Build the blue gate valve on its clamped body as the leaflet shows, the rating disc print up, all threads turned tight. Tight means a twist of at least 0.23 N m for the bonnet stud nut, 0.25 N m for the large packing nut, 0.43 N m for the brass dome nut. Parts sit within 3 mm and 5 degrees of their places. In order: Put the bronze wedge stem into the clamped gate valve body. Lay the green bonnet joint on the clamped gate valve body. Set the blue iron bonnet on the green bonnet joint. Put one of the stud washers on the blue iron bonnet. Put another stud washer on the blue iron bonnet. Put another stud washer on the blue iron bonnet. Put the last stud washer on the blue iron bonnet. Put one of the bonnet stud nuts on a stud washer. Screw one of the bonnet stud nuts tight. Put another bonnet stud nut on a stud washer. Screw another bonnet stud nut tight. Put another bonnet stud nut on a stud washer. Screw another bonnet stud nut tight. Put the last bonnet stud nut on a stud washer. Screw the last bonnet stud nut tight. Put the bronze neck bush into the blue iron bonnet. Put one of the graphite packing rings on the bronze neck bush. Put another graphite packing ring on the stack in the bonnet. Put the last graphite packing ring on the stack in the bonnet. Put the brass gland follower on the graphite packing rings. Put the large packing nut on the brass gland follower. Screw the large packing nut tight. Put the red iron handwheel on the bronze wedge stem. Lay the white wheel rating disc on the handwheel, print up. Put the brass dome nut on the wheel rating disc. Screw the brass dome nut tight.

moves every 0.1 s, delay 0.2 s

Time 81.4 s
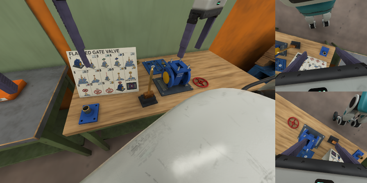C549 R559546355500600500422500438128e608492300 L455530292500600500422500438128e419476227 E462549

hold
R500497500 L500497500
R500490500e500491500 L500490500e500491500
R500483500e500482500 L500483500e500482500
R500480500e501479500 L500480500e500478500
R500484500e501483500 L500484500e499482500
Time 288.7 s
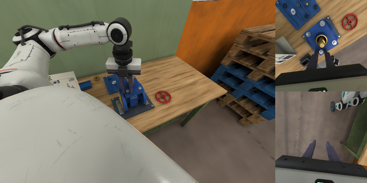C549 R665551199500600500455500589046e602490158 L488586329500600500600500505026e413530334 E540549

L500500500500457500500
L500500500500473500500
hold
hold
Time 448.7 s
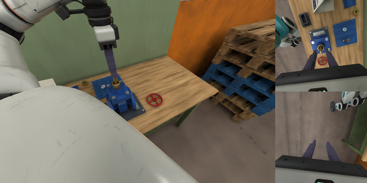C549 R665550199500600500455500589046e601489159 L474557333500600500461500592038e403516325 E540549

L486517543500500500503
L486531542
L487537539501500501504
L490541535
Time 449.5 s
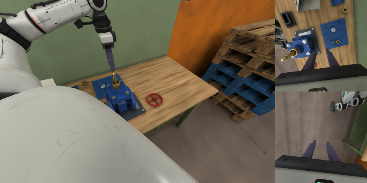C549 R665550199500600500455500589046e601489159 L464574364500600499461501592042e402522325 E540549

L489541535501500500503
L489540537
L488539538
L488539538
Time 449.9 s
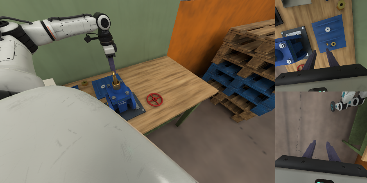C549 R665550199500600500455500589046e601489159 L459592379500600499461501592042e404524327 E540549

L489539536e519509513
L490541531
L492542523
L496536513
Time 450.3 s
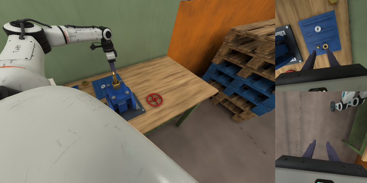C549 R665550199500600500455500589046e601489159 L454609394500600499461501592045e412526333 E540549

L499527504
L500515500
hold
hold
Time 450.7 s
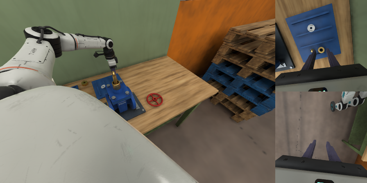C549 R665550199500600500455500589046e601489159 L452622399500600499461501592045e418530337 E540549

hold
hold
L501508501
L502515502
L501516501
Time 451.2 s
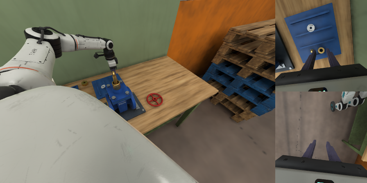C549 R665550199500600500455500589046e601489159 L452623399500600500461500592045e418531337 E540549

L500512500
L500507500
hold
L501501500
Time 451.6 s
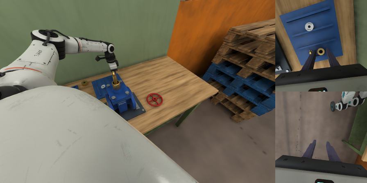C549 R665550199500600500455500589046e601489159 L453629399500600500461500592045e420533338 E540549

L500500500501500500483
hold
hold
hold
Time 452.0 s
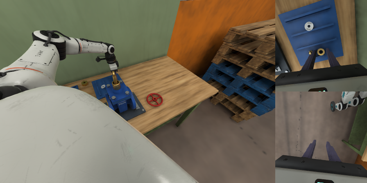C549 R665550199500600500455500589046e601489159 L453629399500600500461500592045e420533338 E540549

hold
hold
L500500500500500500495
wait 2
L500494500
L501486499
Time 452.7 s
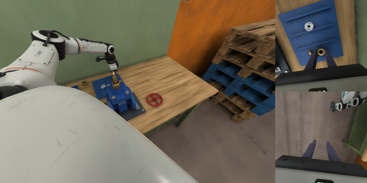C549 R665550199500600500455500589046e601489159 L453629399500600501461499592032e420533338 E540549

L502474498
L505465495
L511458489e490484494
L516455483499500500500
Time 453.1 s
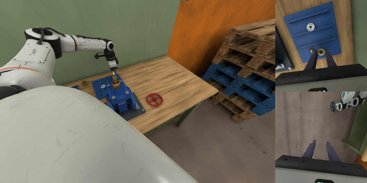C549 R665550199500600500455500589046e601489159 L453621399500600501461499592032e418531336 E540549

L520456477
L521458473
L522459473
L523460472
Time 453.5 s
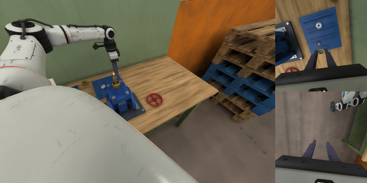C549 R665550199500600500455500589046e601489159 L461603391500600501461499592032e413526334 E540549

L524460472
L523459472
L521459471e505485500
L518459470e504484499
